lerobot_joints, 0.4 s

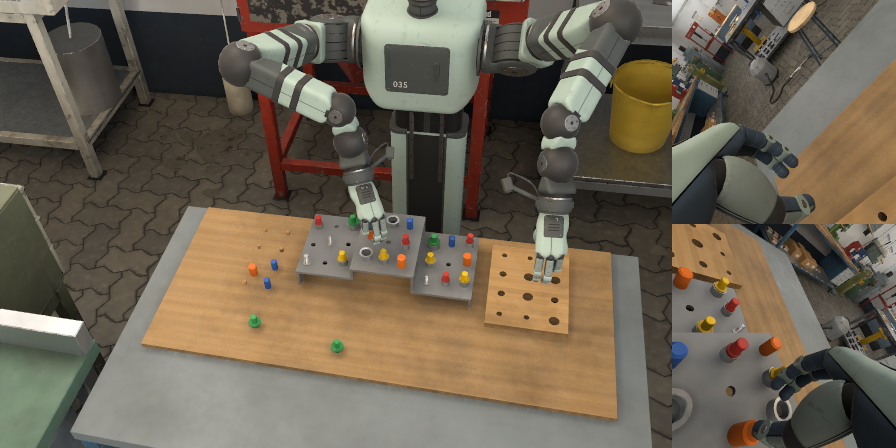R joints 111 28 69 121 53 22 -31, 461 -37 984, 0 0 -100, 87 50 0, 30, tips 12 18 105, 20 60 105, 5 60 106, -8 34 55. L joints 142 37 24 101 34 -1 -28, 573 302 1052, 0 -1 -100, -100 -9 0, 26, tips 12 -19 104, 20 -58 105, 5 -59 105, -8 -34 55. Torso joints 773. Base. Camera 1514 213 2103, -67 -21 -71, -23 97 -7
{"right_j1.pos": 111.3, "right_j2.pos": 28.3, "right_j3.pos": 68.5, "right_j4.pos": 120.7, "right_j5.pos": 52.8, "right_j6.pos": 21.7, "right_j7.pos": -31.2, "right_grip.pos": 37, "right_thumb_x.pos": 12.0, "right_thumb_y.pos": 17.9, "right_thumb_z.pos": 105.0, "right_index_x.pos": 20.1, "right_index_y.pos": 60.5, "right_index_z.pos": 105.4, "right_middle_x.pos": 5.4, "right_middle_y.pos": 60.5, "right_middle_z.pos": 105.7, "right_ring_x.pos": -8.2, "right_ring_y.pos": 33.8, "right_ring_z.pos": 55.0, "left_j1.pos": 142.2, "left_j2.pos": 37.2, "left_j3.pos": 23.5, "left_j4.pos": 101.4, "left_j5.pos": 34.4, "left_j6.pos": -0.9, "left_j7.pos": -27.8, "left_grip.pos": 33, "left_thumb_x.pos": 12.5, "left_thumb_y.pos": -19.5, "left_thumb_z.pos": 104.5, "left_index_x.pos": 19.9, "left_index_y.pos": -58.4, "left_index_z.pos": 105.5, "left_middle_x.pos": 5.0, "left_middle_y.pos": -58.5, "left_middle_z.pos": 104.9, "left_ring_x.pos": -8.2, "left_ring_y.pos": -34.0, "left_ring_z.pos": 55.3, "t1.pos": 772.8, "forward.pos": 0.0, "left.pos": 0.0, "turn_left.pos": 0.0}

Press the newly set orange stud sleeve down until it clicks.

{"right_j1.pos": 109.0, "right_j2.pos": 28.0, "right_j3.pos": 67.0, "right_j4.pos": 119.4, "right_j5.pos": 50.6, "right_j6.pos": 23.8, "right_j7.pos": -33.2, "right_grip.pos": 37, "right_thumb_x.pos": 12.9, "right_thumb_y.pos": 18.6, "right_thumb_z.pos": 104.0, "right_index_x.pos": 20.1, "right_index_y.pos": 60.7, "right_index_z.pos": 104.9, "right_middle_x.pos": 5.4, "right_middle_y.pos": 60.1, "right_middle_z.pos": 105.7, "right_ring_x.pos": -8.2, "right_ring_y.pos": 33.6, "right_ring_z.pos": 54.9, "left_j1.pos": 141.6, "left_j2.pos": 36.8, "left_j3.pos": 23.6, "left_j4.pos": 100.5, "left_j5.pos": 34.3, "left_j6.pos": -1.3, "left_j7.pos": -27.9, "left_grip.pos": 33, "left_thumb_x.pos": 12.6, "left_thumb_y.pos": -19.5, "left_thumb_z.pos": 104.5, "left_index_x.pos": 19.9, "left_index_y.pos": -59.0, "left_index_z.pos": 105.4, "left_middle_x.pos": 5.0, "left_middle_y.pos": -57.9, "left_middle_z.pos": 104.9, "left_ring_x.pos": -8.2, "left_ring_y.pos": -34.0, "left_ring_z.pos": 55.4, "t1.pos": 772.5, "forward.pos": -0.1, "left.pos": 0.0, "turn_left.pos": 0.0}
